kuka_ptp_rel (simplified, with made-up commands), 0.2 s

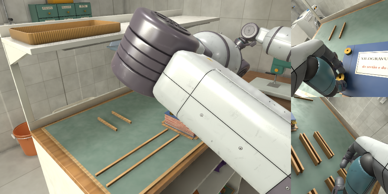R joints 128 51 -78 62 104 -71 -33, 928 -432 126, 1 0 -100, 75 66 0, 14, tips 24 34 133, 26 82 135, 9 54 93. L joints 154 18 -113 105 83 -94 129, 733 -10 86, 0 1 -100, -68 -73 -1, 15, tips 23 -40 153, 34 -77 155, 9 -75 154. Torso joints 284. Base. Camera 236 527 519, 76 -49 -43, -55 -83 -2

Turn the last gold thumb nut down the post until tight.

R: GRIP(13.7)
L: PTP_REL {A1 -2.06, A2 6.24, A3 2.81, A4 5.24, A5 -9.03, A6 8.50, A7 -18.01}
L: GRIP(0.1)
